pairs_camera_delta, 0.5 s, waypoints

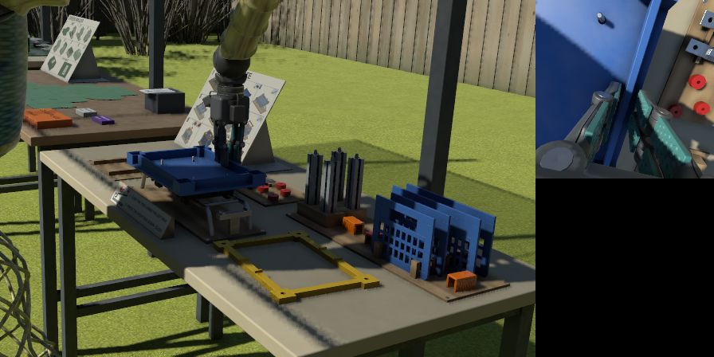R -96 -54 1777, -5 96 26, 85 -9 51, 22. Base. Camera 562, 5 -96 -27

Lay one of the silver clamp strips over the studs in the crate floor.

position x=+8 y=-34 z=+21 rotation rx=-0.2 ry=+16.0 rz=+4.4 grip=+4 | base forward=+0 left=+0 turn_left=+0.0
